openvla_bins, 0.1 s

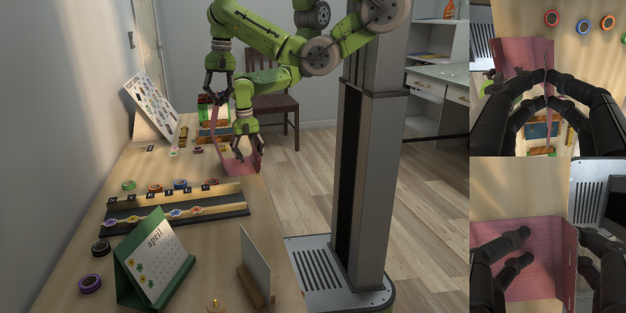R 50 -2 1213, 11 91 40, 99 -14 3, 38, tips 18 -27 147, 18 27 146, -18 28 147, -18 -26 147. L -52 -175 1047, -8 92 39, -99 -4 -11, 0, tips 19 4 145, 18 -7 146, -18 -6 146, -18 6 145. Base. Camera 503, -7 -91 -40

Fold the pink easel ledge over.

128 128 128 128 128 128 79 128 128 128 128 128 128 128 128 128 128 128 128 126 135 131 128 127 132 0 128 128 128 128 128 128 128 128 128 128 128 128 128 128 128
